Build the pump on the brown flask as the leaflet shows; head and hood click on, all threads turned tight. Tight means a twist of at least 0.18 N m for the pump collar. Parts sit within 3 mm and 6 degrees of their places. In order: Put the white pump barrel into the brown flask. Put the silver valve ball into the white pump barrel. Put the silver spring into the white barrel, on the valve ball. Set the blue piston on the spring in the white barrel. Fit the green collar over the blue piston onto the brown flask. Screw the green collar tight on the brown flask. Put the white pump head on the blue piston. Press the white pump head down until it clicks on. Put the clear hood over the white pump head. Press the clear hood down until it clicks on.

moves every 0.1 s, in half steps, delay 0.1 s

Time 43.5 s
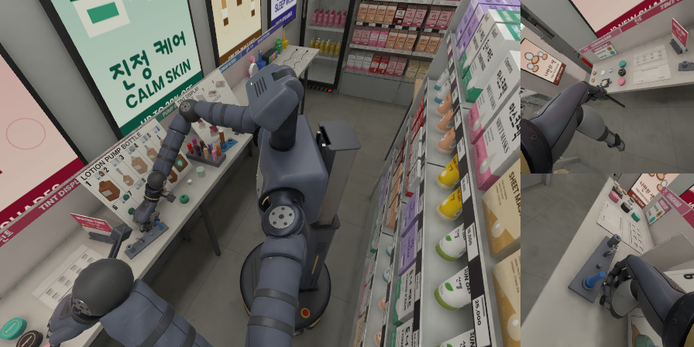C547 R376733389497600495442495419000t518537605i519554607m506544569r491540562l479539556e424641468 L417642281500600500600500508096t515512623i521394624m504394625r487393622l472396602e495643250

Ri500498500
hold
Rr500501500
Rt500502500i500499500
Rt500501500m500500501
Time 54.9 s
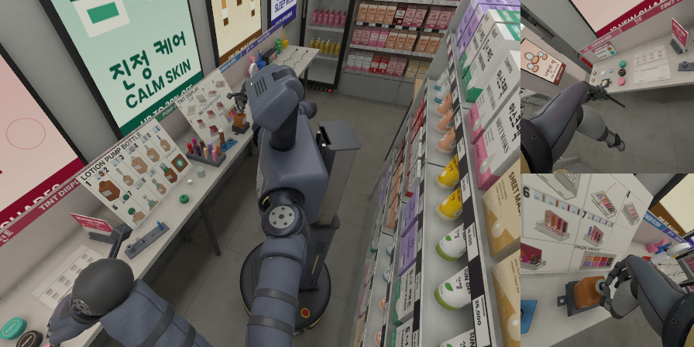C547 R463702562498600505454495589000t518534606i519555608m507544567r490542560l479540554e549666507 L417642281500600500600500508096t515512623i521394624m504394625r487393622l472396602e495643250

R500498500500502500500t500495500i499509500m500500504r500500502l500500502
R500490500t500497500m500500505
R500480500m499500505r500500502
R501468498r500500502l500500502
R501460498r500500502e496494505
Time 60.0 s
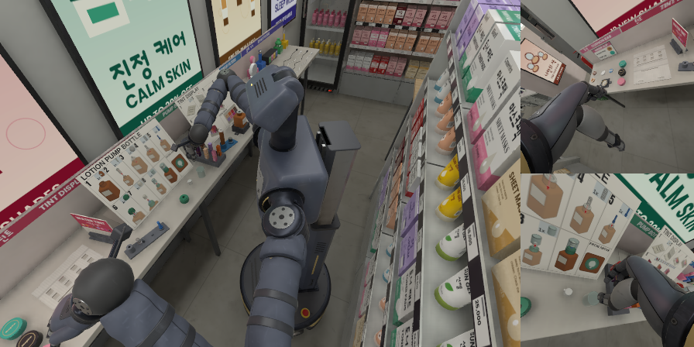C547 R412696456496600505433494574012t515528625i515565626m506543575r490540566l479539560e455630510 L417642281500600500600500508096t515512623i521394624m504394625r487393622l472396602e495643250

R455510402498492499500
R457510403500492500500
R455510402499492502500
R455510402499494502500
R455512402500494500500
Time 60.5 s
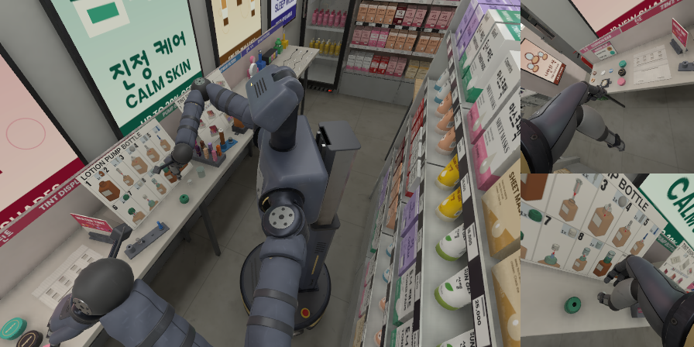C547 R400699430496600505428494569012t515528625i515565626m506543575r490540566l479539560e433629486 L417642281500600500600500508096t515512623i521394624m504394625r487393622l472396602e494643250

R455512404498494499500
R455510404497492501500
R456510405499492502500
R457510403499494502500
R455510402499494502500
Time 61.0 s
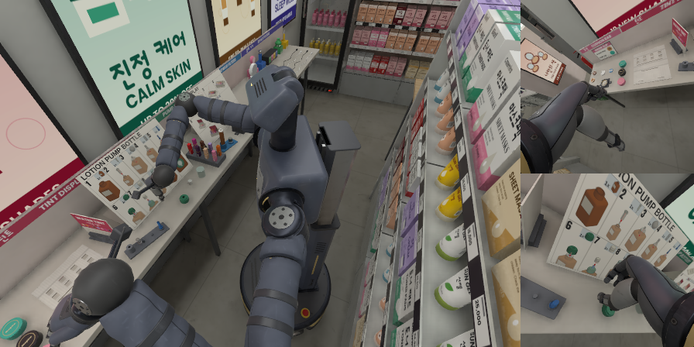C547 R388702404496600504424494565012t515528625i515565626m506543575r490540566l479539560e423632462 L417642281500600500600500508096t515512623i521394624m504394625r487393622l472396602e494643250

R455512402500492500500
R455512404500492500500
R456514407499494502500
R461524417499494504500
R469536435499494502500e510550433 Le502500501
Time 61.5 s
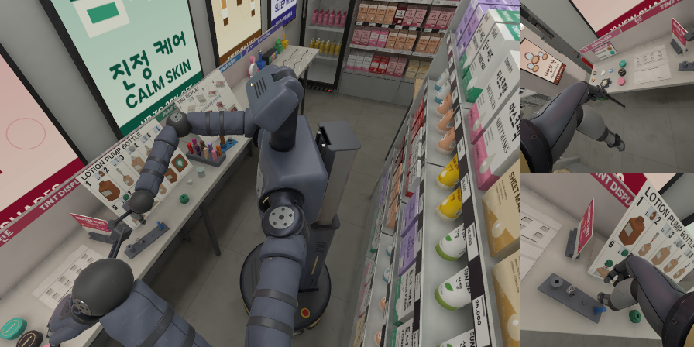C547 R376705378496600504420494560012t515528625i515565626m506543575r490540566l479539560e420637436 L417642281500600500600500508096t515512623i521394624m504394625r487393622l472396602e494643250

R482540463e508560462
R493534489e505548491
R497520501e502526501
hold
hold
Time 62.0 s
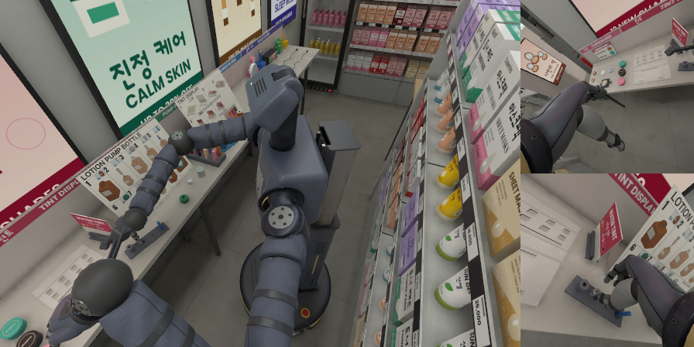C547 R371714369496600504419494558012t515528625i515565626m506543575r490540566l479539560e422649426 L416642281500600500600500508096t515512623i521394624m504394625r487393622l472396602e494643250

hold
hold
hold
R500512504500498500500e501518509
R502526505e503536510
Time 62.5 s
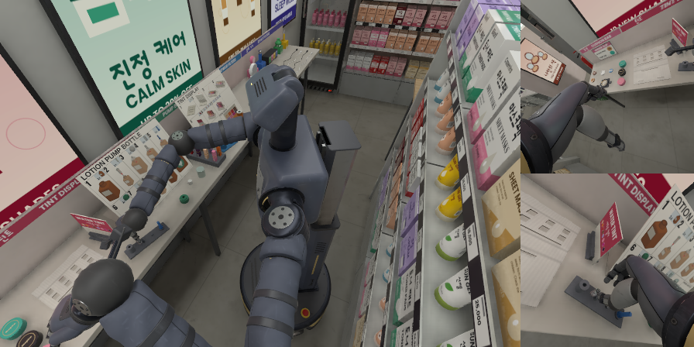C547 R371714369495600504419494558012t515528625i515565626m506543575r490540566l479539560e422649426 L417642281500600500600500508096t515512623i521394624m504394625r487393622l472396602e494643250

R503536503500498500500e505544508
R499538502e507542503
R499530502e506530500
R500520500t500506500i500495500
Rt500507500
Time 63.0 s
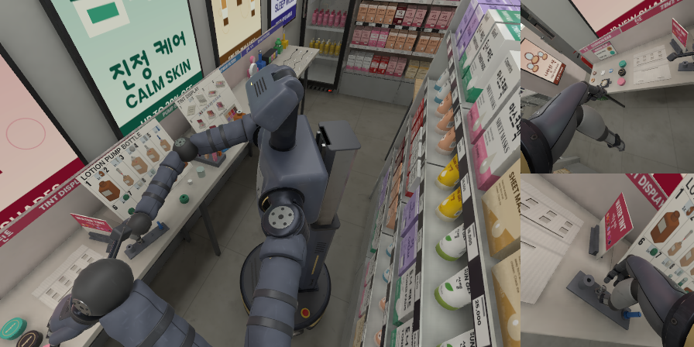C547 R371722370495600504418494557012t515528625i515565626m506543575r490540566l479539560e423658427 L416642281500600500600500508096t515512623i521394624m504394625r487393622l472396602e494643250

Rt500507500i501494500
R502500501500502500500t500506500i501494500
Rt500503499i500496499
R500500500498502499500t501507497i501492497m500500498r500500498l500500498
Rt501509496i502491496m500500497r500500497
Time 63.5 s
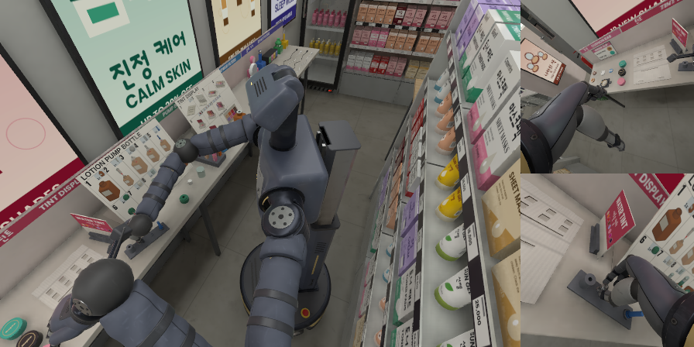C547 R371723370495600504418494558003t515534625i516560626m506543575r490540566l479539560e424659427 L417642281500600500600500508096t515512623i521394624m504394625r487393622l472396602e495643250

Rt501510497m500500497r500500497l501500497
Rt500511497i501491497m500500497r500500497
Rm500500497r500500497l501501497
Rt501510498m500500497r500500497
R502496501
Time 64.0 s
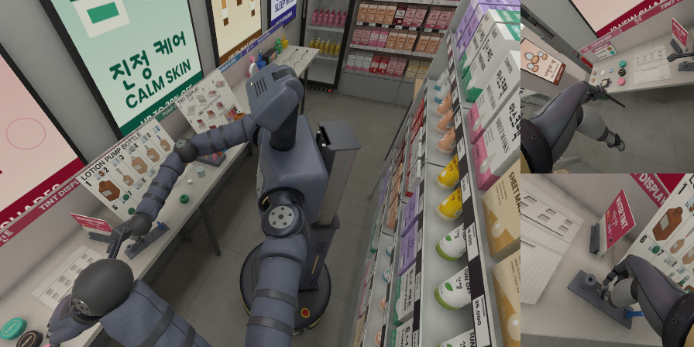C547 R371723369495600503419494558002t515535624i516560625m506544570r490540562l479540556e424659427 L417642281500600500600500508096t515512623i521394624m504394625r487393622l472396602e495643250

R502480501m500500497r500501497l500500498
R500460504500502500500
R509438522500506500500
R521428546500506500500m500500497r500501498l500501498
R532432569500506500500
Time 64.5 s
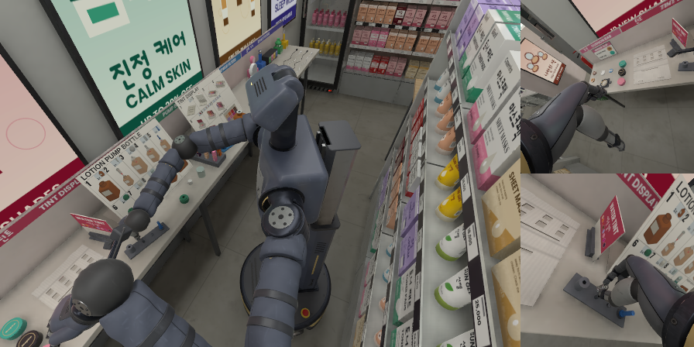C547 R372715371495600503420494559002t516535625i516560625m506544567r490541558l479540553e422655430 L417642281500600500600500508096t515512623i521394624m504394625r487393622l472396602e495643250

R536444586500506500500
R540452592500508500500t500510497m500501498r499501499l500501499e494438590
R540452592502508501500e502414586 Le503496499
R543452591503506499500e510406581
R545454591501506496500e519422582
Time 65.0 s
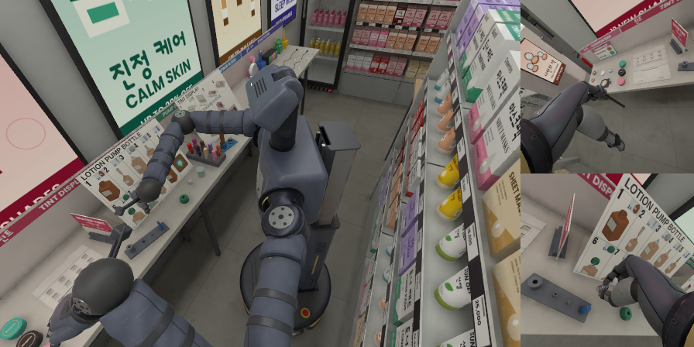C547 R382700392494600503424493564003t516535625i516560625m507545563r490542556l478542551e421640452 L416642281500600500600500508096t515512623i521394624m504394625r487393622l472396602e494643250

R544460595501508498500e524460590
R543464597501508498500e530480592
R543466597501506498500
R545468598501506498500
R545472598501508498500
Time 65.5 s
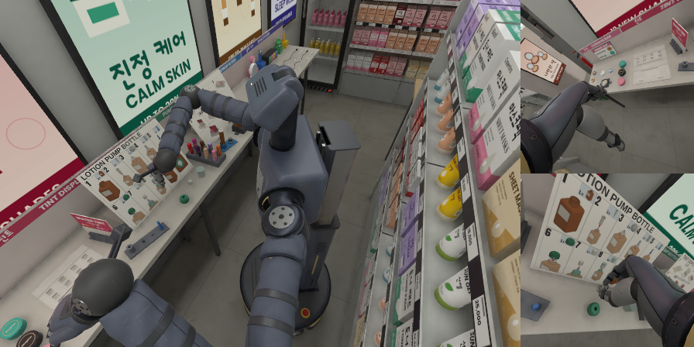C547 R394689417495600504427494568003t516535625i516560625m507545563r490542556l478542551e428629476 L416642281500600500600500508096t515512623i521394624m504394625r487393622l472396602e495643250

R545478598501508498500
R545482598501506498500
R545486598502506501500
R546488600502508501500
R546490600501508498500
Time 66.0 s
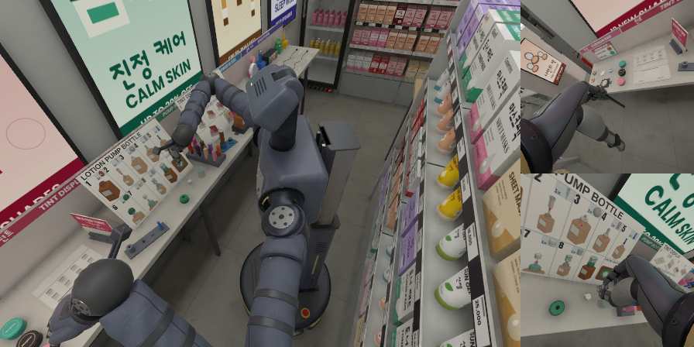C547 R406684443495600504431494573003t516535625i516560625m507545563r490542556l478542551e445628500 L416642281500600500600500508096t515512623i521394624m504394625r487393622l472396602e495643250

R542494599501506498500
R540498598500506500500
R537498601502508501500
R534500602503508499500
R536500605501506498500
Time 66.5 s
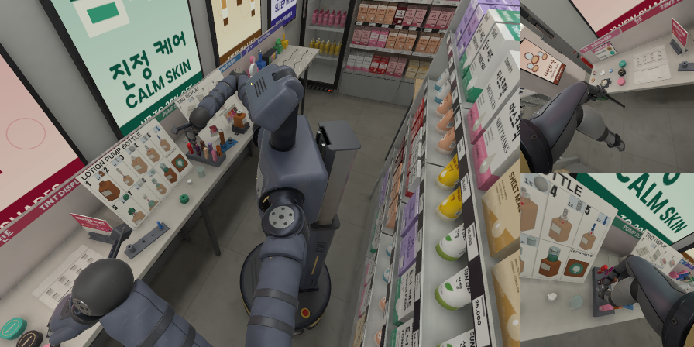C547 R418682470496600504436494577003t516535625i516560625m507545563r490542556l478542551e473635520 L417642281500600500600500508096t515512623i521394624m504394625r487393622l472396602e495643250

R538500604500506500500
R544500604502508501500
R551502602502508501500e630554499
R555502597500506500500e630556489
R557502594500506500500e622552477
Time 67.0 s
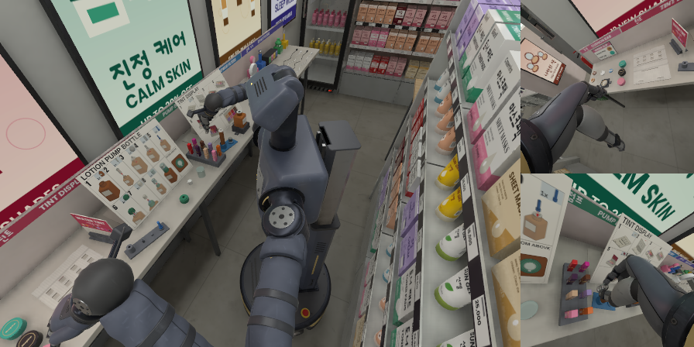C547 R429682498497600505441494581003t516535625i516560625m507545563r490542556l478542551e508647525 L417642281500600500600500508096t515512623i521394624m504394625r487393622l472396602e495643250

R555504593502506501500e606540469
R552504594502506501500e590532465
R550504595501506498500e578526467
R547504598500506500500e566520467
R545506598502508501500e556516470
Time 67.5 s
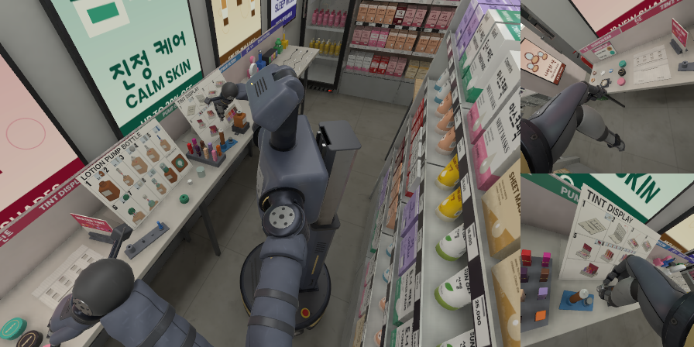C547 R444683523497600505445494584003t516535625i516560625m507545563r490542556l478542551e535658517 L417642281500600500600500508096t515512623i521394624m504394625r487393622l472396602e495643250

R547506598502508501500e547512473
R546506600502506501500e534512477
R545508598500506500500e526508482
R541512590500506500500e518506487
R535520577502506501500e512504490
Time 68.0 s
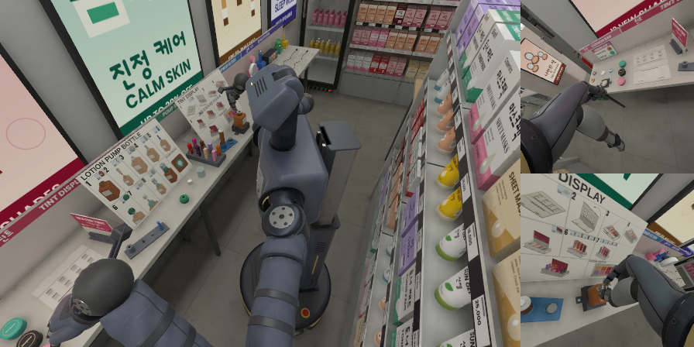C547 R456685549497600505451494587003t516535625i516560625m507545563r490542556l478542551e546661510 L417642281500600500600500508096t515512623i521394624m504394625r487393622l472396602e495643250

R522524549e507508492
R509524521
R502516505
hold
hold
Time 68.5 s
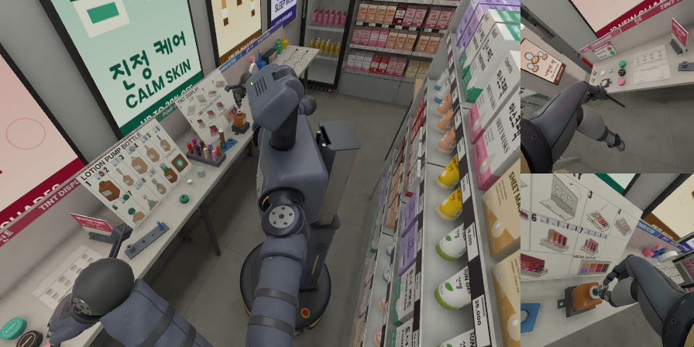C547 R462690561497600505453494588003t516535625i516560625m507545563r490542556l478542551e549663509 L417642281500600500600500508096t515512623i521394624m504394625r487393622l472396602e495643250

hold
hold
R501508498500500496500
R501516496498500493500
R501518496
R501516498499500497500
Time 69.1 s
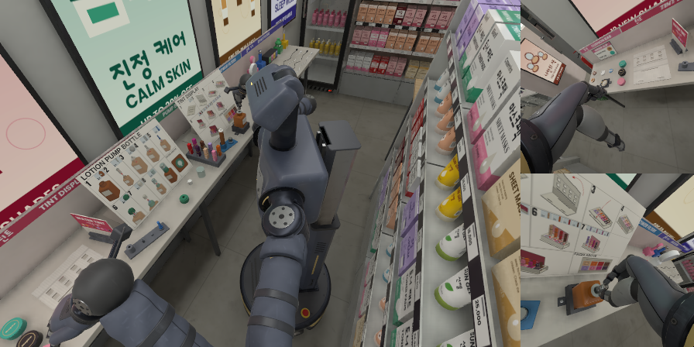C547 R462693560500600505453495588003t516535625i516560625m507545563r490542556l478542551e548662509 L417642281500600500600500508096t515512623i521394624m504394625r487393622l472396602e495643250

R500514500
R498514499
R500518500e499510497
R500518500
R500510500
